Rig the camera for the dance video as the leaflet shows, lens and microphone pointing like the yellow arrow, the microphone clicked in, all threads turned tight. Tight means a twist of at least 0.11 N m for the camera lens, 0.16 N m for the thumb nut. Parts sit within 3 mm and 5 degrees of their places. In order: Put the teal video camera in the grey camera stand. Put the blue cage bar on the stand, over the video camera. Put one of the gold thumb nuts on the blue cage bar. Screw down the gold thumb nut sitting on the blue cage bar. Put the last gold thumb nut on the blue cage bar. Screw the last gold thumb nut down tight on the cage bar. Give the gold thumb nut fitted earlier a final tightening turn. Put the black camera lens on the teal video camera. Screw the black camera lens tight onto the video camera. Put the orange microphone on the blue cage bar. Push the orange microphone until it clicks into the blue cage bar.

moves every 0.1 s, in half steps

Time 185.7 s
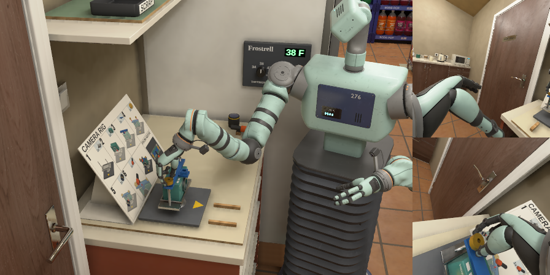C528 R468698547500600500405500468005t500527605i525552605m505538560e533699593 L591692519413545519533525591081t513510603i518411604m503411605e696718554

Rt509504499i495496498
Rt510504499i494496498
Rt511505499i493496498
Rt511506498i492495498
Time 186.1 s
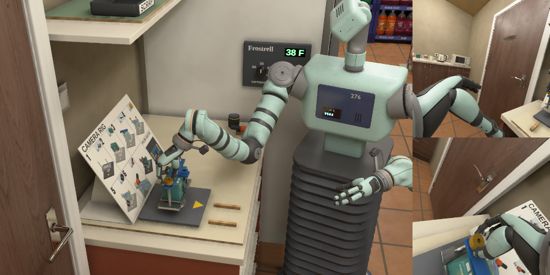C528 R468698547500600500405500468011t505523605i520556605m505538560e533699593 L591692519413545519533525591081t513510603i518411604m503411605e696718554

Rt511507498i493494498
Rt510508498
Rt506500500i497501500
Rt504498499i498504500
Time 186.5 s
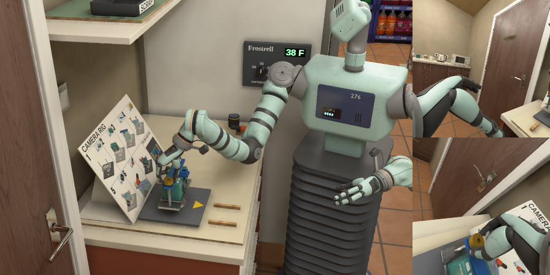C528 R468698547500600500405500468015t512520605i513558605m505538560e533699594 L591692519413545519533525591081t513510603i518411604m503411605e696718554

Rt503496499i499505500
Rt499497500i501504500
Rt492499500i508501500
Rt485503500i514497500
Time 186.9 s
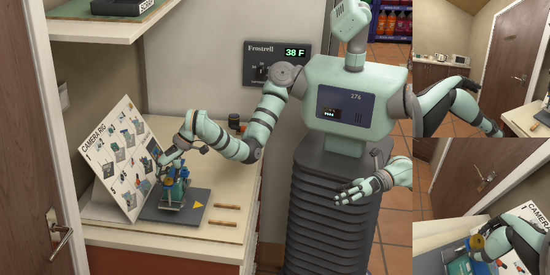C528 R468698547500600500405500468019t510518605i517562605m505538560e533699593 L591692519413545519533525591081t513510603i518411604m503411605e696718554

Rt483507500i515493500
R502498502t489509500i510492500
Rt498509500i502492499
Rt505511500i496491499
